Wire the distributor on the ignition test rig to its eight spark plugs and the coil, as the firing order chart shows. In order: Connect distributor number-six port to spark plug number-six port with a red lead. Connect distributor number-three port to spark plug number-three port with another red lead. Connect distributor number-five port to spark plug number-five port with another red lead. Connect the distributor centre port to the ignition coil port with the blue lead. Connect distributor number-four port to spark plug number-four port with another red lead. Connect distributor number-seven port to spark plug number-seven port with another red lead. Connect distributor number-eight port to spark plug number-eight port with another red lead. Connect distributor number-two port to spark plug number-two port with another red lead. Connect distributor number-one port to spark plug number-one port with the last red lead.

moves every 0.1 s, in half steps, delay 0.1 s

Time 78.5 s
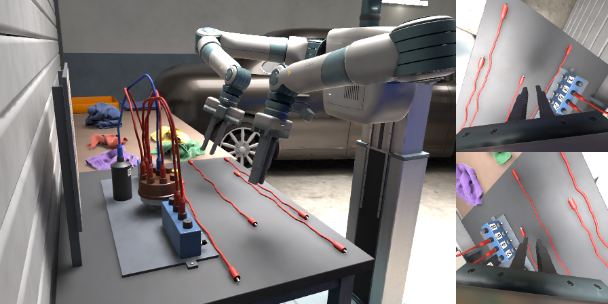C516 R485589548464593498591534476022e481498625 L521587469476596487445476420022e585501411

R570514518537470485500 L588518472480522467500e490486508
R570514518539472484500 L588518472478520468500
R570514518539472484500 L589518474480520467500
R568514517539472484500e506498415 L589518474479520465500
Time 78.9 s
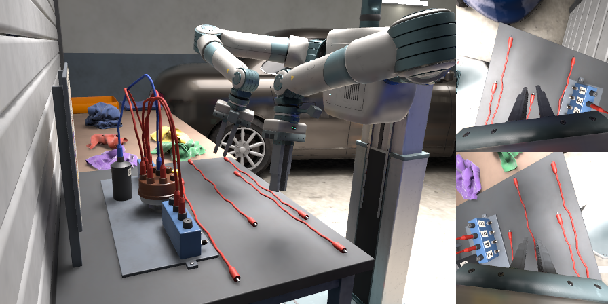C516 R494592551470595510595530496022e481496614 L534590465490597479433478429022e585498412

R567516520537472485500 L586518473479520465500
R565520521538472487500 L585522471479520465500
R562526524538472487500 L584524472480522467500
R555534527537470485500 L580532469480522467500
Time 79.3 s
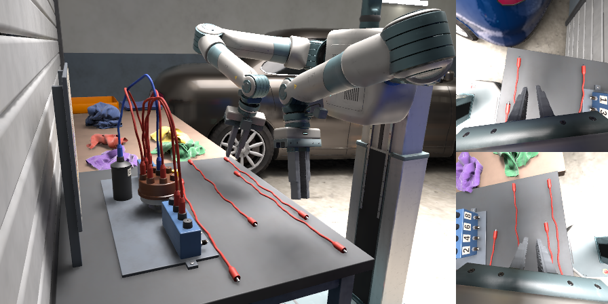C516 R506595554475593528596520519022e482497601 L549593460507594467420486441022e582499413

R546542528537470485500 L575540467480522467500e468524517
R532548530533474486500 L564550467481518469500
R519550529528480489500 L550556469483514475500
R504548526518486492500 L534556473489510483500
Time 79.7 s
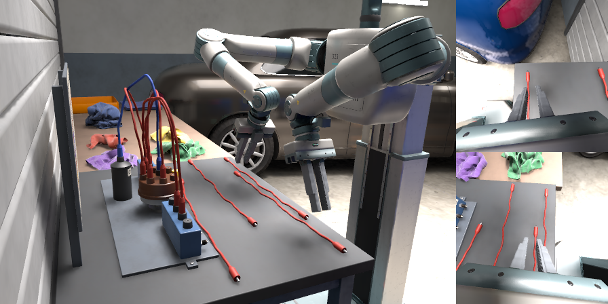C516 R514601558476587543592507538022e484502588 L562600455519588456412495452022e578503415

R500540522 L523546477
R498526516 L515532485
R500514511 L508516492
hold
